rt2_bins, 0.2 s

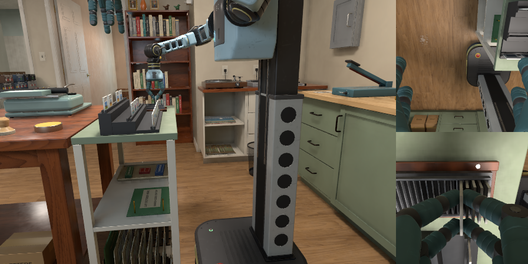R 373 -355 870, 0 1 -100, -100 0 0, 0, tips 19 -7 130, 19 6 130, -19 6 131, -19 -7 130. L 438 269 1114, 0 0 -100, 0 -100 0, 112, tips 19 66 131, 19 -66 131, -19 -66 131, -19 66 131. Base. Camera 293 964 1005, -9 -97 -24, -99 10 -2

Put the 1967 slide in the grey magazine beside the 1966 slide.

0 128 128 127 128 128 128 255 128 117 132 128 143 135 128 144 136 128 111 136 128 128 128 128 128 128 0 128 128 128 128 128 128 128 128 128 128 128 128 128 128 128
